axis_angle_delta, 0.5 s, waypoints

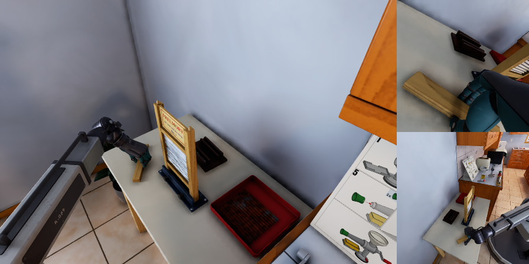R 618 248 17, 0 0 -100, 57 -82 0, 32, tips 15 21 123, 21 70 123, 4 67 123, -13 68 119, -28 71 108. Base. Camera 229 -440 798, 57 50 -64, 64 -77 -4

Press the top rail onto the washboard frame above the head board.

position: 0.1 0.0 0.1; gripper: 1.4; thumb: 0.0 1.0 -0.3; index: 0.0 -0.9 -0.1; middle: 0.0 -0.5 -0.1; ring: 0.0 -0.1 0.0; little: 0.0 -1.0 0.0
base: 0.0 0.0 0.0
